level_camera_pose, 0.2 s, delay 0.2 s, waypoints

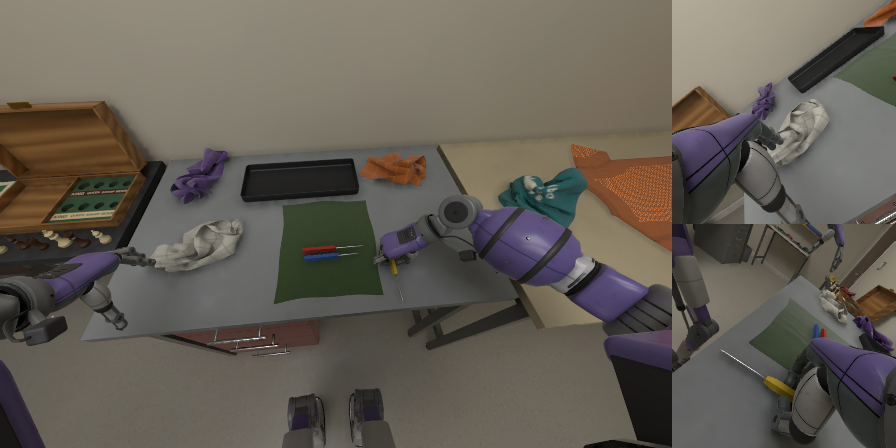R 146 546 254, 0 100 0, -100 0 -8, 4, tips 18 33 106, 18 60 107, 6 44 67, -10 41 59. L -379 416 140, 0 100 0, 9 0 -100, 96, tips 15 12 123, 21 -106 124, 4 -106 125, -13 -107 122. Base. Head -5 55. Camera 1341, 0 82 58, 100 0 0
R537636314500600500400500492004t500500500i500500500m500500500r500500500 L405604285500600500509500400096t500500500i500500500m500500500r500500500 B500500500 E500500

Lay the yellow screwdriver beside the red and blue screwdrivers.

R537635314500600500400500492001t500502499i500497499m500501497r499502498
